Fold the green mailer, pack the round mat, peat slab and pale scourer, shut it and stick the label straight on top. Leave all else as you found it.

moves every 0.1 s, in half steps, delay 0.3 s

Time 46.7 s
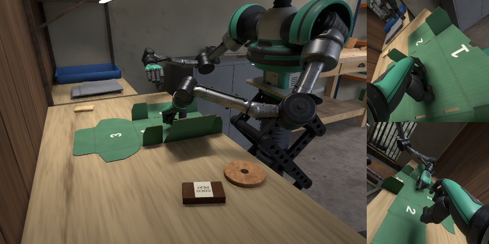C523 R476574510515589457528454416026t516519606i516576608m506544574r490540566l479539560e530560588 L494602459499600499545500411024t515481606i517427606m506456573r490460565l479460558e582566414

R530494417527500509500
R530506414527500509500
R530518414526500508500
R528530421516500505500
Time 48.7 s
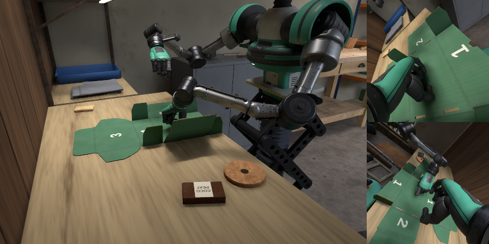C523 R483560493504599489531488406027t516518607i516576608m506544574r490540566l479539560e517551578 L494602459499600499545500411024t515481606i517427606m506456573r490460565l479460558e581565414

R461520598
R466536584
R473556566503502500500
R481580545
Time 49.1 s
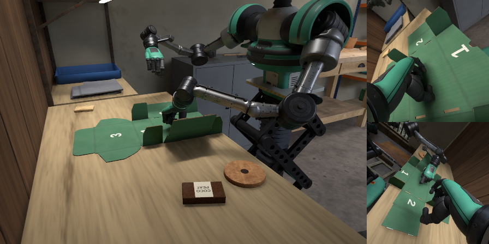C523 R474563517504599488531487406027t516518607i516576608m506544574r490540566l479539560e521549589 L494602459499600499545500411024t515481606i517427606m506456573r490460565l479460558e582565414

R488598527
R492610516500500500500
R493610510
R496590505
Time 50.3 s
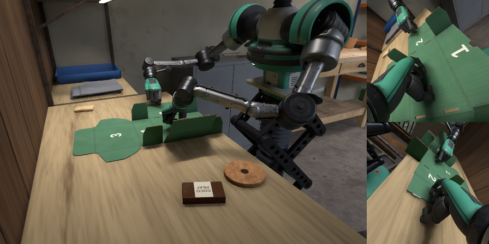C523 R469601529504599488530488405027t516518606i516576608m506544574r490540566l479539560e530557592 L494602459499600499545499411024t515481606i517427606m506456573r490460565l479460558e581565414

R505486481469500489500e508510497
R505474486459498486500e508510497
R503460485459498486500t501504499
R507452480459498486500t501505499
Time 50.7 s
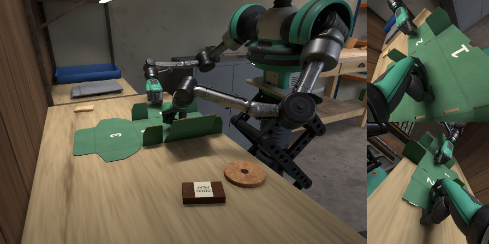C523 R471600524505598483529483406031t515514607i516576608m506544574r490540566l479539560e531559591 L494602459499600499545499411025t515481606i517427606m506456573r490460565l479460558e581565414

R502444486463502488500t500503499
R505440484470500490500
R506438475484500495500
R511436461499500498500
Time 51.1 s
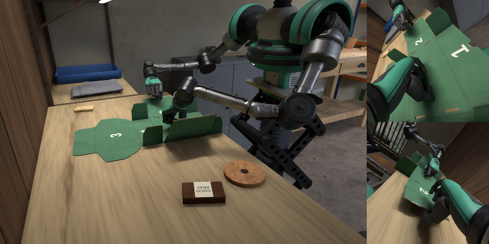C523 R473592520514590458528455415028t516517607i516576608m506544574r490540566l479539560e532560590 L494602459499600499545500411025t515481606i517426606m506456573r490460565l479460558e582565414

R515436451508500501500
R518444441516500505500t500499500
R520452434522500506500
R522464427526500508500
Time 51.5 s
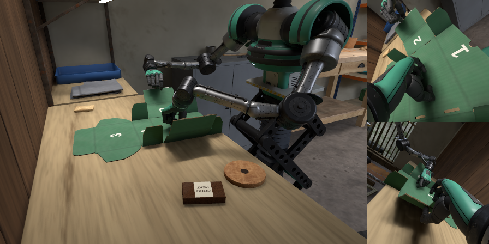C523 R475579514516585450526448419027t516519606i516576608m506544574r490540566l479539560e532561589 L494602459499600499545500411025t515481606i517427606m506456573r490460565l479460558e582565414

R525472421526500508500
R527484417529500508500
R527494417529500508500
R530508417529500508500
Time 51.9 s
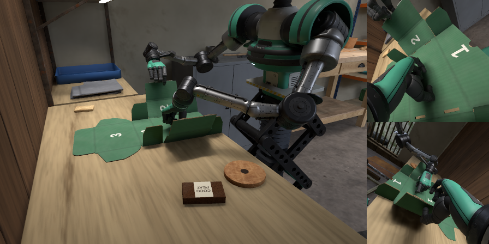C523 R480570501512593464528462412028t516518606i516576608m506544574r490540566l479539560e528558587 L494602459499600499545500411025t515481606i517427606m506456573r490460565l479460558e582565414

R530520417526500508500
R528530421516500505500
R522528433507500502500
R506492478
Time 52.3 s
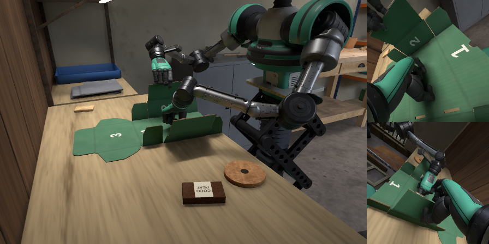C523 R486570486506598484530483406028t516518606i516576608m506544574r490540566l479539560e521556577 L494602459499600499545500411025t515481606i517427606m506456573r490460565l479460558e582565414

R488452524
R478438550497500500500
R477454553
R478468550
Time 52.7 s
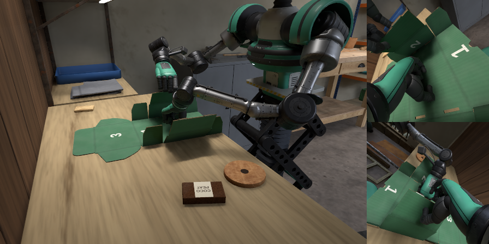C523 R490573476504599490530489405028t516517606i516576608m506544575r490540566l479539560e518556568 L494602459499600499545500411025t515481606i517426606m506456573r490460565l479460558e581565414

R478472547
R484482532
hold
hold
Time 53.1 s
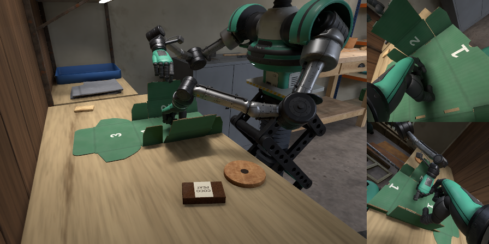C523 R485562487504599488530488405028t516518606i516576608m506544574r490540566l479539560e517552574 L494602459499600499545500411025t515481606i517427606m506456573r490460565l479460558e582565414

hold
Rt500499502i500501502
Rt501495508i500507510m499501511r499500503l500500501
Rt503486515i501518516m498511532r499501525l501497513
Rt499477515i502523513m498541547r497527550l499509537
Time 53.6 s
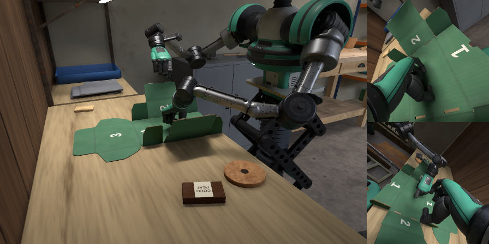C523 R484560490504599489530488405028t516518606i516576608m506544574r490540566l479539560e516551576 L494602459499600499545500411025t515481606i517427606m506456573r490460565l479460558e582565414

Rt498478508i504517506m499554537r497559549l494541546
Rt500486501i504507501m500544516r499558528l492562528
Rt499494499i503504499m500523501r501533506l495550506
Rt499497499m500512499r501515498l499527493
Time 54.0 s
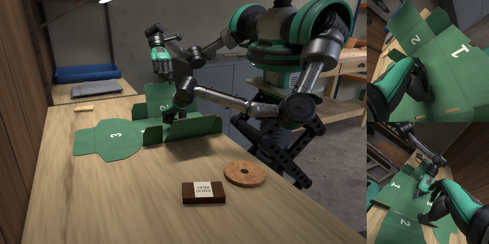C523 R484560490504599489530488405071t517498624i517600625m504568618r488552608l479540588e516551576 L494602459499600499545500411025t515481606i517427606m506456573r490460565l479460558e582565414

Rr500509498l500510495
Rl500505497
hold
hold
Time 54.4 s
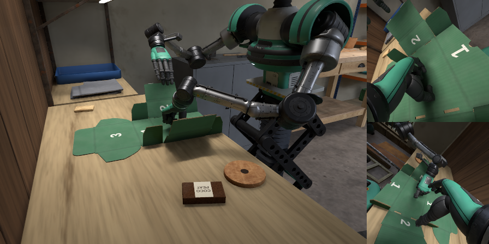C523 R484560490504599489530488405096t516489623i521605624m504604625r488602623l472600605e516551576 L494602459499600499545500411025t515481606i517427606m506456573r490460565l479460558e582565414

R510506507501500504500t500511501i500490501m500493500r500494500l500493503e506500521 L506504488500502497500
R523512517500500510500t500517501i500484501m500488500r500489500l500489505 L506488478500504497500
R533516523501498512500t500516501i500485501m500487500r500488500l500489504 L496482498
R536512520500498510500t500514500i500487500m500487500r500488500l499490502 L486482534t500501500i500499500m500500502r500500502l500501501
R537512522500500510500t500514500i500487500m500488500r500488500l499490500 L483494556t500501500
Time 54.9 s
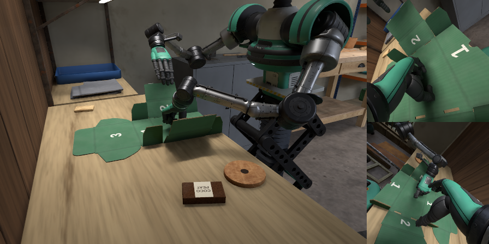C523 R485560490503599489530488405096t515491623i521603625m504604625r488605622l473599605e517551577 L495602458500600499544499410025t515481606i516425606m506456573r490460565l479460558e582565414

R535514523500500513500t500513500i500488500m500488500r500488500l499494499 L482504552m500500501l500500501
R535514523501500512500t500511500i500488500m500488500r500488500l500497498 L487516533
R536514520501498512500t500509500i500488500m500488500r500488500l500494499 L495524514
R535514519501498512500t500508500i500495500m500488500r500488500l500495500 L501528502501500502500
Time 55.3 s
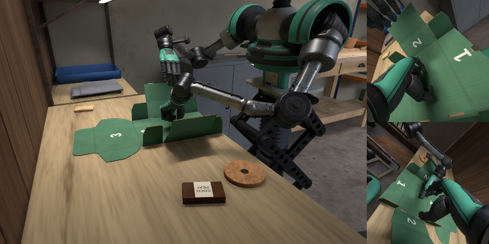C523 R492563494496599489532491406059t515511624i521583625m504587625r488589622l473582611e521552585 L493599462501600499543499410027t516482606i516424607m506456574r491460566l479461559e578565416

R536514520501498512500t500502500i500496500m500496500r500495500l500496500 L502530499
R534516522500500510500t500502500m500496500r500495500l500496500 L502532499
R530518523500500510500i500497500m500499500l500496500
R529518521500498510500t501511497i500494498m500497499 L502532499i500500502
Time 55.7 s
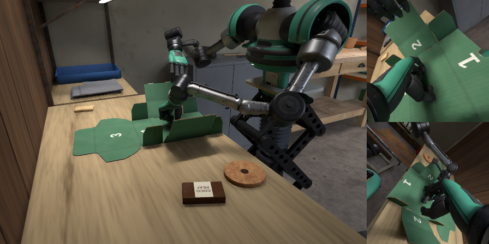C523 R499566498487599489533494406032t515524624i521569625m504572625r488573622l473574609e526552593 L491602467500600500543500410027t516482606i516424607m506456574r491460566l479461560e577565418

R529516521501498512500t500501500i500499500m499500500 Lt500502501
R530516520503500510500t500507498i500497499m500498499
R527516519503500510500t499496502i500503501m500500501
R515528513 Li499499502
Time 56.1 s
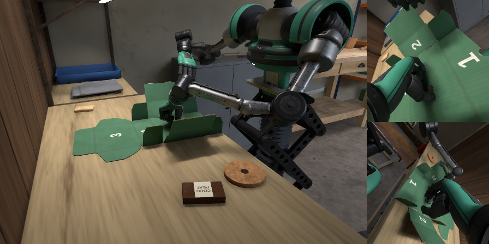C523 R506568503479597489534497406024t516528624i521565625m504568625r488568622l472570609e533551602 L491602467499600499543500410027t516482606i516424606m506456574r491460566l479461560e577565419

R502540506 Li499499503
R494546499t500498500
R494546499500500500500 Lt500502501
R496542498
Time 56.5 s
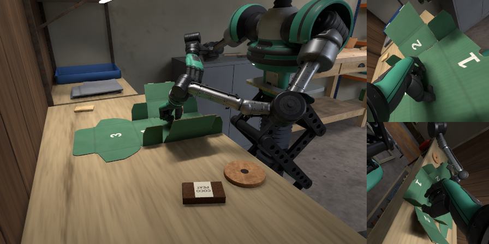C523 R512572507472596490535500406024t515528624i521566625m504568625r488568622l472570609e538548609 L491602467499600499543500410027t516482606i516424607m506456574r491460566l479461560e577565419

R497540500 Li499498503
R494536499
R494532499 Li499497503
R496520498
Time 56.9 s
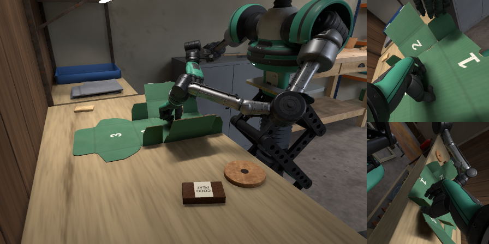C523 R512580507472596490535500406026t515526624i521567625m504568626r488568622l472570609e541549610 L491602467499600500543500410027t516483606i516425607m506456574r491460566l479461560e577566419

R497508500
Li499496503
hold
hold
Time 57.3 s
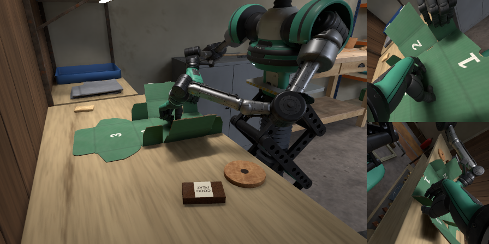C523 R512586507473596490535500406026t515526624i521567625m504568626r488568622l472570609e542550610 L491602467499600500543500410027t516483607i516425607m506456574r491460566l479461560e577566419

R494502499
Rt500503500i500497500m500497500r500497500l500497500 Li499495503
Rt500505500i500495500m500494500r500495500l500495500
Rt500505500i500495500r500495500l500495500
Rt500504500i500495500m500494500r500495500l500494500
Rt500504500i500495500m500494500r499495500l500494500 Li499494503
Rt500504500i500495500m500494500r500495500l500494500
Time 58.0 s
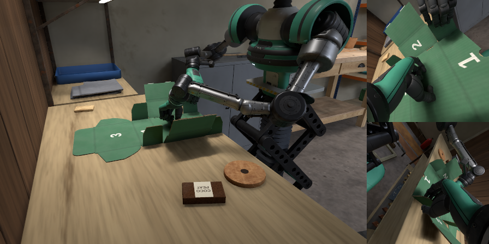C523 R512586507472596490535500406023t515528624i521565625m504566626r488567622l472568609e543550610 L491602467499600500543500410027t516483607i516425607m506456574r491460566l479461560e577566419

Rt500504500i500495500m500494500r500495500l500494500
Rt500504500i500495500m500494500r500494500l500494500
Rt500505500i500494500m500495500r500495500l501495500
Rt500505500i500495500r500495500 Li499493503
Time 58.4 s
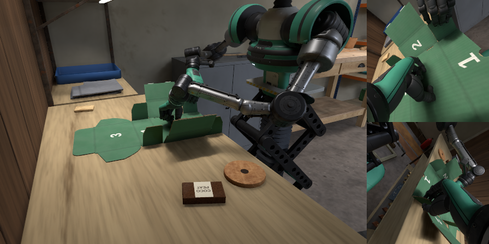C523 R512586507472596490535500406009t515534624i521558626m504557626r487559622l472560609e543550610 L491602467499600500543500410027t516483606i516424607m506456574r491460566l479461560e577566419

Rt500506498i500497498m500498498r500494500l500495500
Rt502517493i499492496m500495497r500494500
Rt503526487i499487493m501492495
Rt503528486i499485493m501492496r501495497 Li498493503
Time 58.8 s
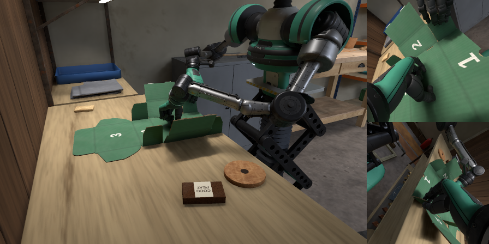C523 R512586507472596489535500406001t515537625i521553626m504552626r488553622l473553610e543550610 L491602467499600500543500410027t516483606i516424607m506456574r491460566l479461560e577566419

Rt503528487m501491496r501493497
Rr501494497
R496500498 Li498492503
R489494496m500493496
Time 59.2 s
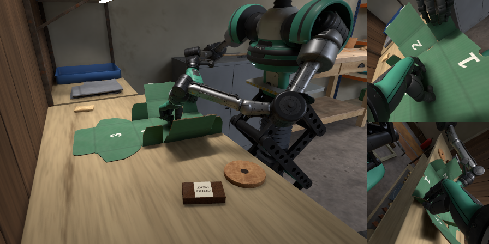C523 R512586507472595489535500406000t515539624i522552625m504551625r487549623l472549610e543550610 L491602467499600500543500410027t516482606i516424607m506456574r491460566l479461560e577566418

R480486493502502496500
R471484489505502484500
R467484487511500471500 Li498492504
R466486486512500463500
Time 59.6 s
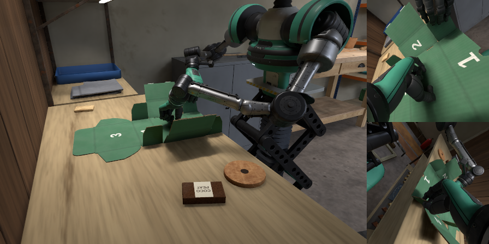C523 R511586506473596489535500406000t516538624i524551625m504551625r487549622l472549610e542550609 L491602467499600500543500410027t516482606i516424607m506456574r491460566l479461560e577566418

R463488485514500462500
R463490485514500462500
R462494484514500462500i496486493r502493497
R461496485514500462500 Lt500503501
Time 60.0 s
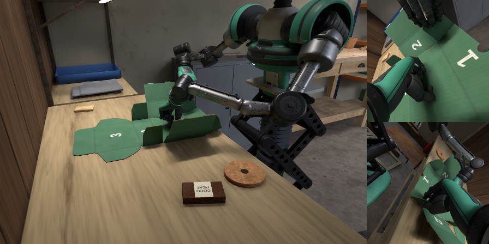C523 R507583504492600497535500406000t517538624i524551625m503550625r487549622l472549610e535554601 L491602467499600500543501410027t516482606i516424607m506456574r491460566l479461560e577566419

R462500486514500462500
R463504485514500462500 Li498491504
R462506484513502465500
R463510485
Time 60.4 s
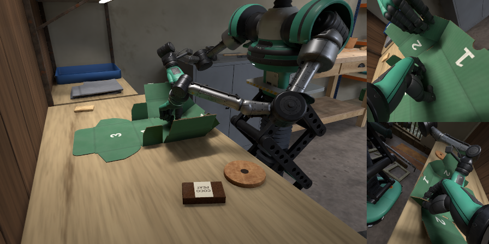C523 R501582502518598506536500407000t517538624i523551625m503550625r487549623l472549610e526556588 L491602467499600500543501410027t516482606i516424607m506456574r491460566l479461560e577566418

R463512485503502498500
R462518486497500510500
R462524486497500512500t500529487r502492495
R462530486497502512500 Lt500504501
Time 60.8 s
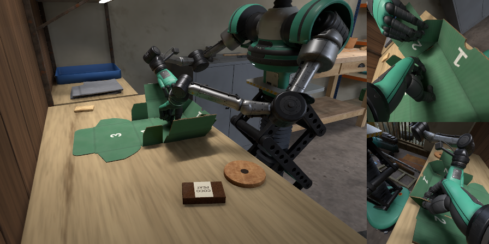C523 R496582500536592513535500406000t517538624i523551625m503550625r487549623l472549610e520555576 L491602467499600500543501410027t516482606i516424607m506456574r491460566l479461560e577566419

R466536488497502512500
R468544492495502514500r500497498
R474546492496500511500
R482536496498500507500t499527487i496485493m502491495r499502501 Li498490504
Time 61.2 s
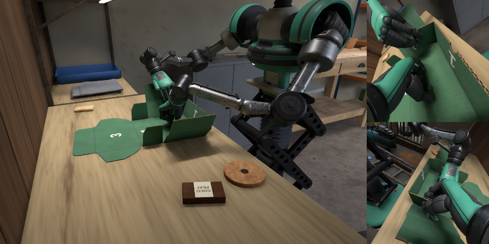C523 R490585497529595511535500406000t517539624i523551624m503551625r488546621l472549610e518555573 L491602467499600500543501410027t516482606i516424607m506456574r491460566l479461560e577566419

hold
Rt502526487i497485494r500501501 Lt501505501
hold
R493522500
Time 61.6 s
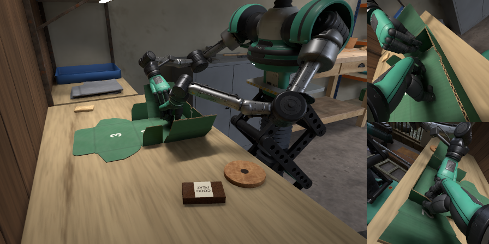C523 R486589496524597508535499406000t517541624i522553625m504553626r488544619l472549610e518555572 L491602467498600500543501410027t516482606i516424607m506456574r491460566l479461560e577566418

Rt500513495i499492497m500495498
Rt499500500i499500500m499500500
Rt499499500i499501500m500501500r500501500l500501500
Rt499499500i500502500m500502500r500502500l500502500
Rt499499500m501502500r500503500l500503500
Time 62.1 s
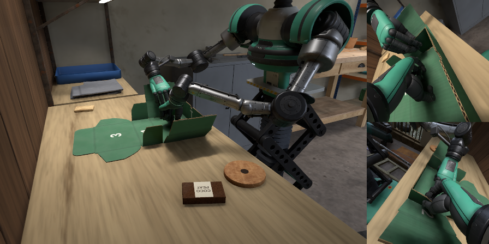C523 R486589496523597508535499406000t518541623i521553626m504553626r488544620l472549610e518555572 L491602467498600500543501410028t515482607i516423608m506456574r491460566l479461560e577566419

R496504501t500498500i500503500m500503500r499504500l500504500
Rt499491500i500509499m500509499r500509500l500510500
Rt499490500i500510499m500511499r500514501l500516500 Lt502505500
Rt498492501i500508500r500511501l500513500
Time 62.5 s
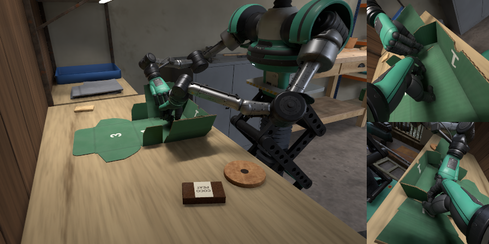C523 R486591496523597508535500406002t517539624i521556626m504555626r488546620l472551609e519556572 L491602467499600500543501410028t516483607i516423608m506456574r491460566l479461560e577566418

Rm500504500r500510501l501507500
Rr500507501l501503500
hold
R481498495t500499500 Lt502504500
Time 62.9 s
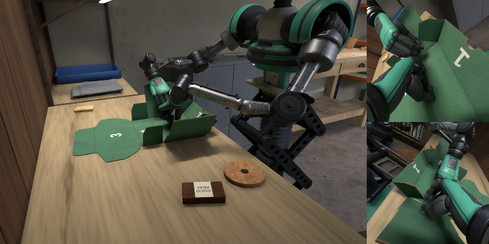C523 R486591496523597508535500406019t516530624i521564625m504565625r488558620l472564610e519556572 L491602467499600500543501410028t516483607i516423607m506456574r491460566l479461560e577566419

R455488484r500501500
R433480475
R425478472
R427482473501500502500
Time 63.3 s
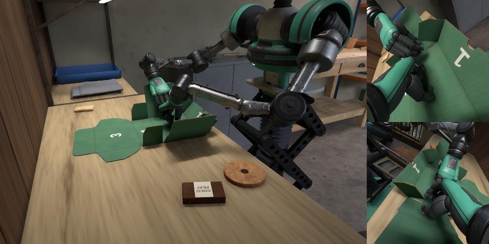C523 R485591496523597508535500406024t515528625i521566625m504567625r488566621l473569610e518556572 L491602467499600500543501410028t516483607i516423607m506456574r491460566l479461560e577566419

R431490475500500503500
R436500479499500506500
R436504479498500507500
R436502479495504514500
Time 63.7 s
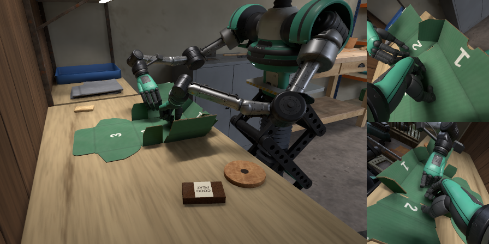C523 R472587491523597508535500406024t515527625i521566625m504567625r488566621l473569610e512548559 L491602467499600500543501410028t516483606i516423607m506456574r491460566l479461560e577566419

R437502480494508522500
R451504485494510522500
R471504492
hold
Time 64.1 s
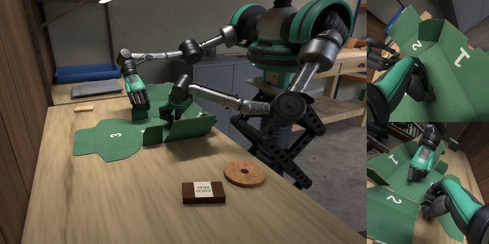C523 R459586486518598506534500406024t515527625i521566625m504567625r488566621l473569610e508539547 L491602467499600500543501410028t516483606i516423607m506456574r491460566l479461560e577566419

hold
Lt502503501
hold
hold
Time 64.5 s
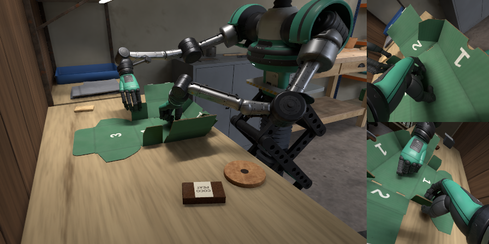C523 R452586484509600503530500405024t515527625i521566625m504567625r488566621l473569610e508538546 L491602467499600500543501410028t516483606i516423607m506456574r491460566l479461560e577566419

hold
R496506501
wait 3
R496502498t500504500i500497500m500497500r500498500l500497500
Rt500506500i500495500m500495500r500496500l500495500
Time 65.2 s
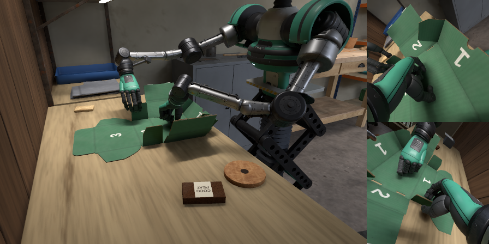C523 R453586485509600503530500405024t515527625i521566625m504567625r488566621l473569610e508538547 L491602467499600500543501410028t516483606i516423607m506456574r491460566l479461560e577566419

Rt500506500i500494500m500495500r500496500l500495500
Rt500505500i500494500m500495500r500496500l500494500
Rt500505500i500494500m500495500r500496500l500494500
Rt500505500i500494500m500495500r500496500l500494500 Li498491504
Rt500505500i500494500m500495500r500496500l500494500
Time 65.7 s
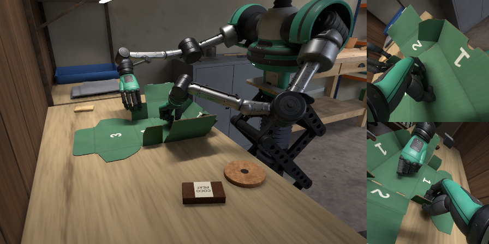C523 R453586485509600503530500405014t515533625i521561626m504562625r488563621l473564610e508538547 L491602467499600500543501410028t516483606i516423607m506456574r491460566l479461560e577566419

Rt500505500i500494500m500495500r500496500l500494500
Rt500505500m500495500r500495500
Rt500507498i500495498m500499499r500493500l500495499
Rt501519492i500490495m500497497r500492500 Lt502503500
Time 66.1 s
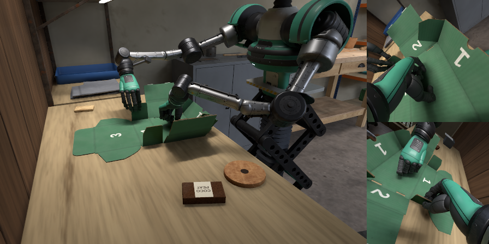C523 R453586484509600503530500405002t515538625i521554626m504556626r488558621l472556610e508538547 L491602467499600500543501410028t516483606i516423607m506456574r491460566l479461560e577566419

R501498502502498496500t503529486i499486493m500494496r500497499
R510492503502496493500t504532484i498484492m500493496r501495498
R516488505498494501500i498484493r501494497
R522486509494492512500t504530485m500494497r501495498
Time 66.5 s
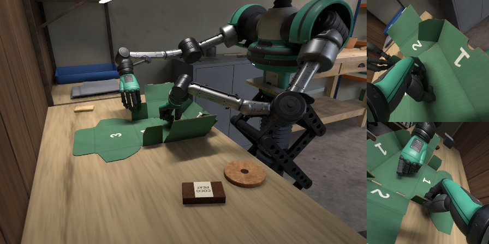C523 R453586484509600503530500405000t515539625i522552625m504554625r487553623l472550609e508538547 L491602467499600500543501410028t516483606i516423607m506456574r491460566l479461560e577566419

R525488513489496526500
R527490512487498533500i492485493m501496499r501497499
R528490514487500535500e531542593
R530492513487500535500t505532485i492484492e534532587
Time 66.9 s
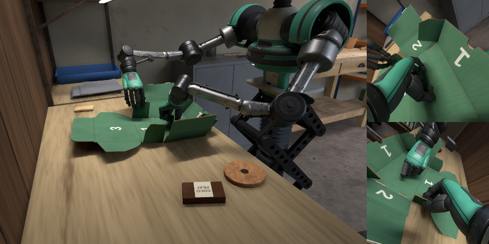C523 R456584485504600502535500406000t515539625i527551625m504552624r488552621l472550609e508542551 L491602467499600501543501409028t516483606i516423607m506456574r491460566l479461560e577566418

R533496513485500537500
R533498513485500537500
R530500513485500537500 Lt501503501
R530502513486502538500t508531484i498483492m500495497r500495497
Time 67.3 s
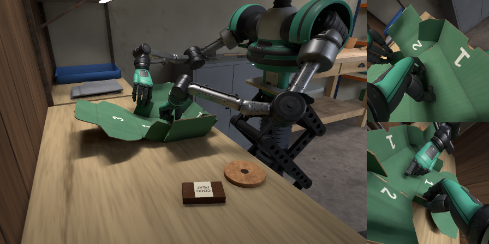C523 R461583487478597492535500406000t515540625i524552626m505553625r488553622l472550609e514550569 L491602467499600501542501409028t516483606i516423607m506456574r491460566l479461560e577566418

R530506513486502538500 Li497492504
R530508513488500534500
R529508511
R527510509500500497500t508531485i495482491r501496498
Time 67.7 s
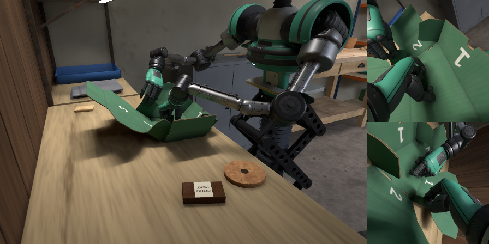C523 R466583489453587483535500406000t514540625i523552626m505553625r487553622l472550609e523556583 L491602467499600501542501409028t516483606i516423608m506456574r491460566l479461560e577565419

R527514509503500485500
R527518509507500482500
R527522509507500482500i499483492r501497499
R524526509507500480500
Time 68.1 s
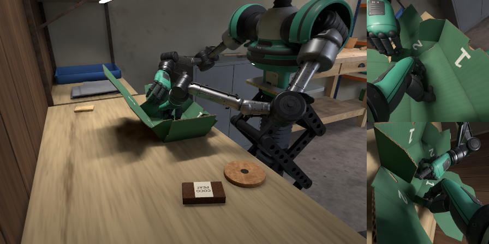C523 R471584490445581480535500406000t514540625i522552626m504553624r487553621l472550609e529557591 L491602467499600500542501409029t516483606i516423608m506456574r491460566l479461560e577565419

R520530510507500480500t510531485i500484493m500496499
R516530508505500481500
R509524506505500486500 Lt501502501i498493503
R505522504 Li498494503
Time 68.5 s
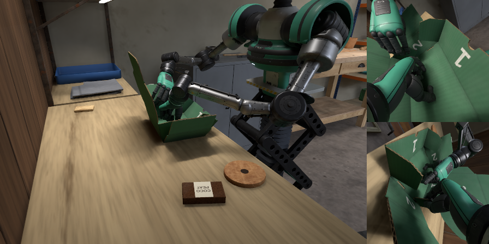C523 R477587492454587483535500406000t513540624i519552626m504553624r488554621l472550609e530557592 L491602467499600500543501410029t516483606i516423608m506456574r491460566l479461560e577565419

R501520504504502492500
Rt510530485i500482492m500495498l503499500
Li498495503
L502512493
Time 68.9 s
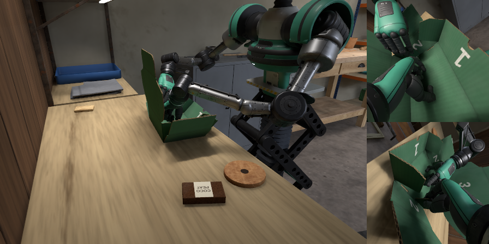C523 R478589492457589483536500407000t514541624i520553626m504554625r488554621l471550609e530557591 L491602467499600501543501410028t516482607i516422608m506456574r491460566l479461560e577565419

L504474489i498496503
L505434486t501503500
L503402488499502498500t499499500i499501501
L509400486t499498499i501505498
L514410479498502501500i501505497
